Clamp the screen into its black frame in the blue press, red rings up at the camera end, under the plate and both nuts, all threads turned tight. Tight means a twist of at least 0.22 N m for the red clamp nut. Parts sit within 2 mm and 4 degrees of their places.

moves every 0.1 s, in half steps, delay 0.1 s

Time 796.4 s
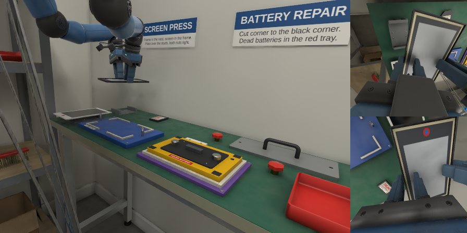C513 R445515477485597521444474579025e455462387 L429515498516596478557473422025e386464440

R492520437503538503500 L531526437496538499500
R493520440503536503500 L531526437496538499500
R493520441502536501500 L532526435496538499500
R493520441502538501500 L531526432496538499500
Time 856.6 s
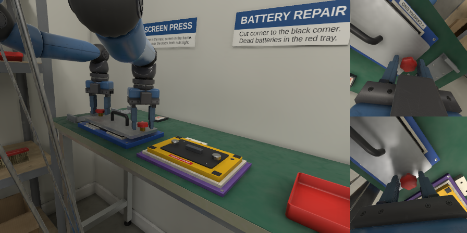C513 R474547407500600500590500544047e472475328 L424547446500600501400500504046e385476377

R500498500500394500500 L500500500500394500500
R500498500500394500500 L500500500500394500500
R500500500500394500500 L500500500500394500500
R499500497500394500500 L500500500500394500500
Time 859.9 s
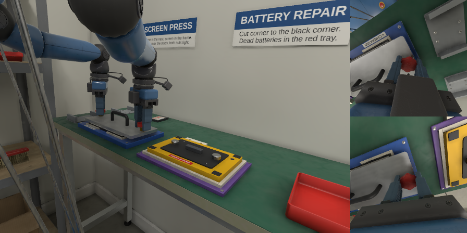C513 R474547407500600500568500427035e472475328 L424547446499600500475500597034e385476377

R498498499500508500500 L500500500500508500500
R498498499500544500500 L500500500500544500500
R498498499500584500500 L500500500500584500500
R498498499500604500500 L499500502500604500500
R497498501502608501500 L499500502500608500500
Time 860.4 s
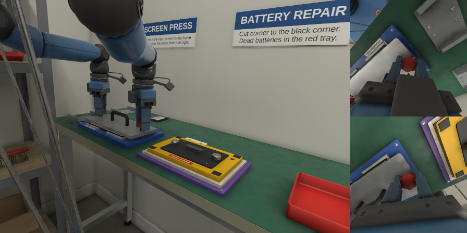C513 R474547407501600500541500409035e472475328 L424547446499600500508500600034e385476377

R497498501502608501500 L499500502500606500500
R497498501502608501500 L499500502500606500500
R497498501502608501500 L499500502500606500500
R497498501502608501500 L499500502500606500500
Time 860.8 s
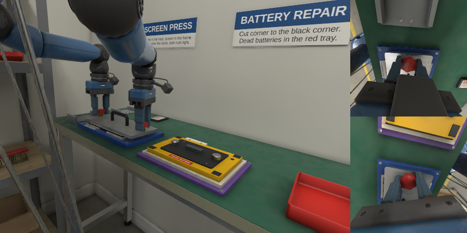C513 R474547407501600500463500407035e472475328 L424547446500600501577500563034e385476377

R499498502502608501500 L499500502499606502500
R499498502502606501500 L499500502499606502500
R499498502502606501500 L499500502499606502500
R499498502502606501500 L501500503499606502500
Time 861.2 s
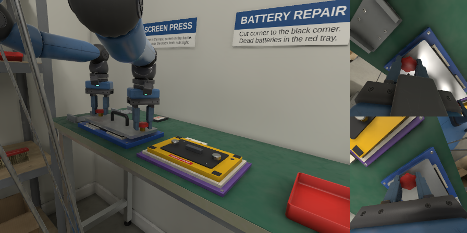C513 R474547406500600500407500463035e472475328 L424547446500600500599500488034e385476377

R499498502503608499500 L501500503499608502500
R499498502503608499500 L501500503499608502500
R499498502503606499500 L501500503499606502500
R499498502503606499500 L501500503499606502500
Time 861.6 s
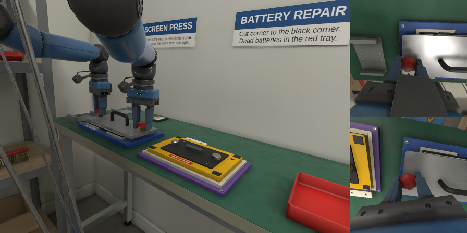C513 R474547406500600500409500542035e472475328 L424547446500600500560500420034e385476377

R499498502502606501500 L501500503501606503500
R501498503502606501500 L502500501502606501500
R501498503500606500500 L502500501500606500500
R501498503500608500500 L502500501500608500500
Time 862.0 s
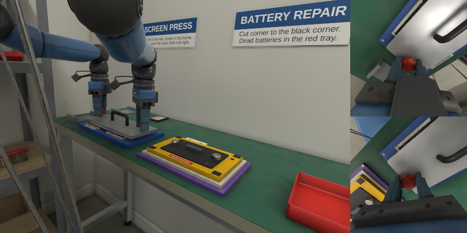C513 R474547407500600500466500594035e472475328 L424547446500600500485500401034e385476377

R501498503502608501500 L502500501500608500500
R502498501500606500500 L502500501500606500500
R500498500500606500500 L502500501500606500500
R500498500500608500500 L500500500500606500500
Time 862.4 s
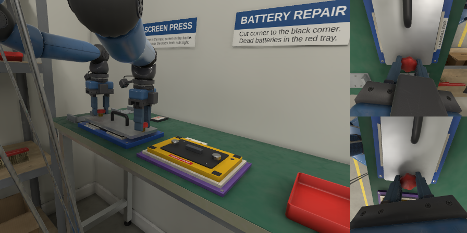C513 R474547407500600500545500589035e472475328 L424547446500600500418500443034e385476377

R500498500500608500500 L500500500500606500500
R500498500500598500500 L500500500500600500500
R500498500500562500500 L500500500500562500500
L500500500500522500500
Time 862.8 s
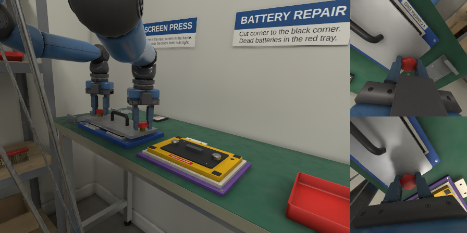C513 R474547407500600500595500532035e472475328 L424547446500600500402500517034e385476377

hold
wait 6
R500496500500500500512 L500500500500500500512
hold
hold
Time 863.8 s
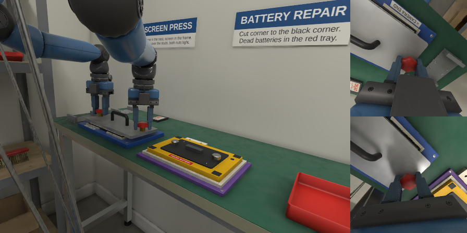C513 R474547407500600500597500522035e472475328 L424547446500600500404500527034e385476377

hold
hold
hold
R500500500500478500500 L500498500500478500500
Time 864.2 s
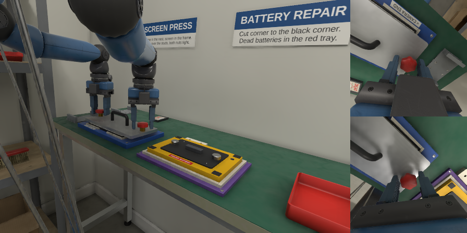C513 R474547407500600500597500522047e472475328 L424547446500600500404500527046e385476378

R500500500500438500500 L500498500500436500500
R500500500501410498500 L500500500500408500500
R498500499501400498500 L500500500500402500500
R498500499500398500500 L500500500500400500500
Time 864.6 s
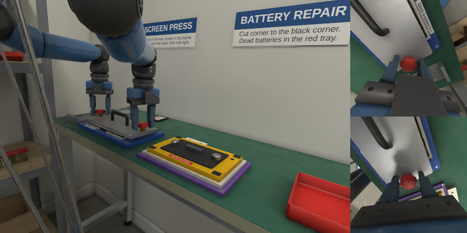C513 R474547407501600500575499566047e472475328 L424547446500600500403500477046e385476378

R500500500500398500500 L500498500500398500500
R500500500500400500500 L500498500502400501500
R501500498500400500500 L501500498502400501500
R501500498498400499500 L499500497500400500500
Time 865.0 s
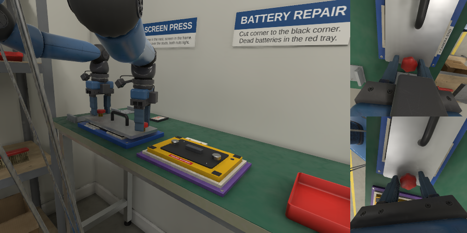C513 R474547407500600501508499600047e472475328 L424547446500600501445500417046e385476377

R500498500498400499500 L498500499500400500500
R499498502500400500500 L500500500500400500500
R500500500500400500500 L500500500500398500500
R500500500500398500500 L500498500500398500500
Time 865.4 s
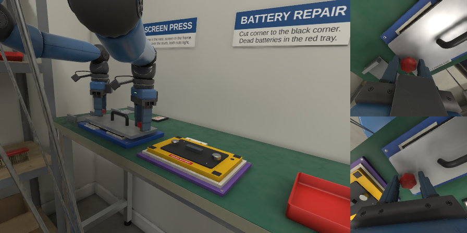C513 R474547407500600500438500578047e472475328 L424547446499600500518500402046e385476377

R500500500500398500500 L500498500500400500500
R500500500500400500500 L500500500501400498500
R500500500501400498500 L500500500501400498500
R500498500501400498500 L500500500500400500500
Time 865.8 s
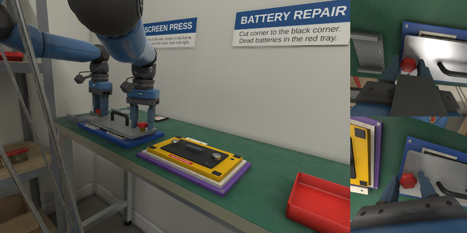C513 R474547407500600500401500513047e472475328 L424547446500600500581500441046e385476377

R500498500498400499500 L500500500500400500500
R500500500498400499500 L500500500500398500500
R500500500500398500500 L500500500500398500500
R501500498500398500500 L500498500500400500500
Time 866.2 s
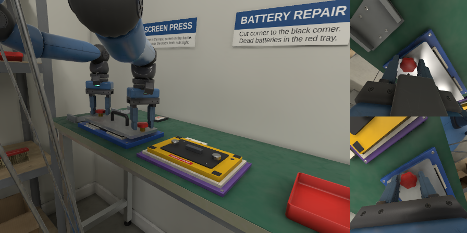C513 R474547407500600500419500441047e472475328 L424547446500600500599500513046e385476377

R500500500500400500500 L501498498500400500500
R500500500500422500500 L500500500500422500500
R500498500500462500500 L500500500500462500500
hold
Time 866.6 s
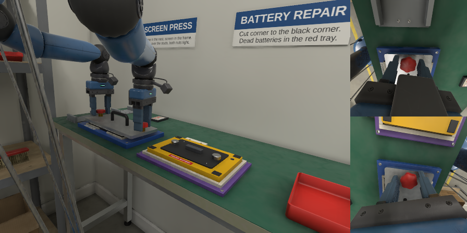C513 R474547407500600500470500405047e472475328 L424547446499600500572501569046e385476378

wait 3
R500500500500500500460 L500500500500500500460
R500500500500500500460 L500500500500500500460
R500500500500500500460 L500500500500500500460
R500500500500500500460
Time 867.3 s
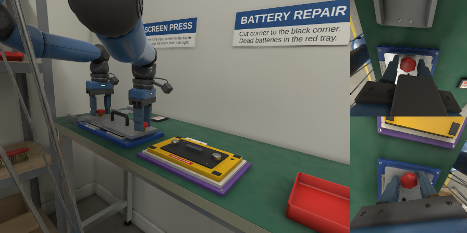C513 R474547407500600500471500404041e472475328 L424547446499600500571500570046e385476378

hold
L500498500501500498465
R499500502501508498500 L500498500501508498500
R499500502503544499500 L500500500500544500500
